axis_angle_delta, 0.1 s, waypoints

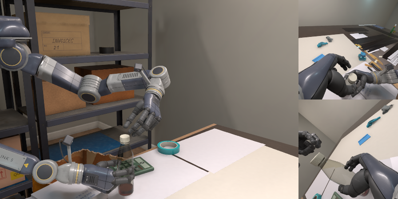R 499 388 95, -10 98 -17, 99 8 -10, 47, tips 18 11 125, 25 72 125, 6 73 125, -10 43 56, -22 42 51. L 498 411 225, -24 -67 -70, -94 34 1, 49, tips 15 -15 124, 24 -79 126, 7 -79 125, -10 -40 66, -21 -39 59. Camera 1083 -56 499, -71 67 -24, 68 73 0

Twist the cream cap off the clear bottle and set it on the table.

right position: 0.0 0.0 -0.2; rotation: -1.00 -0.01 -0.07 0.6; gripper: 4.6; thumb: 0.0 0.1 0.0; index: 0.0 0.1 0.0; middle: -0.1 0.1 0.0; ring: 0.0 0.0 0.0; little: 0.1 -0.1 0.1
left position: 0.1 0.0 0.0; gripper: 5.0; thumb: 0.0 0.0 0.0; middle: -0.1 0.0 0.0; ring: 0.0 0.0 0.0; little: 0.0 0.0 0.0
